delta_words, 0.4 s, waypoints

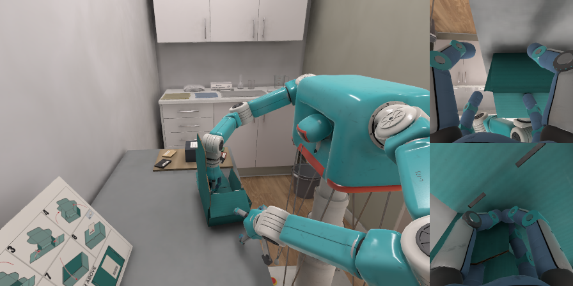R -26 555 785, -6 100 0, 27 2 -96, 1, tips 0 -7 123, 8 0 122, 0 7 123, -7 0 123. L 103 520 561, -15 65 74, -61 53 -59, 79, tips 0 47 123, 47 0 123, 0 -46 123, -51 0 122. Base. Camera 1374, -1 40 92, 100 1 0

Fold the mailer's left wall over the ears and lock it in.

R right 1 down 5 tipright 1 close 1t498513492i480502485m496471475r521502487 L left 7 up 24 away 49 tipaway 4 cw 1 tipleft 1 open 1t500500500i500500500m500500500r507500501 B500500500
